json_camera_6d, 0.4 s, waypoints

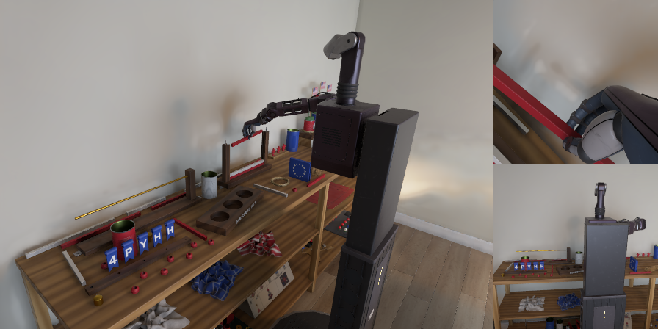R 5 -145 1645, -20 88 44, -84 -38 39, 7, tips 12 31 104, 19 50 104, 3 51 105, -11 51 102, -23 48 91. Base. Camera 701, 3 -93 -37
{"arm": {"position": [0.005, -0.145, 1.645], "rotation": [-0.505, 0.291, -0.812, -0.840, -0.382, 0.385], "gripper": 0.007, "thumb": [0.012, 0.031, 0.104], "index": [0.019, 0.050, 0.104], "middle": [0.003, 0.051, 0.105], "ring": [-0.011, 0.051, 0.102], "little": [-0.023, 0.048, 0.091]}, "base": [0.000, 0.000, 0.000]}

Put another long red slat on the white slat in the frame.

{"arm": {"position": [0.002, -0.139, 1.650], "rotation": [-0.504, 0.261, -0.823, -0.859, -0.245, 0.449], "gripper": 0.000, "thumb": [0.018, 0.052, 0.095], "index": [0.017, 0.037, 0.099], "middle": [0.003, 0.047, 0.104], "ring": [-0.010, 0.045, 0.100], "little": [-0.023, 0.048, 0.091]}, "base": [0.000, 0.000, 0.000]}
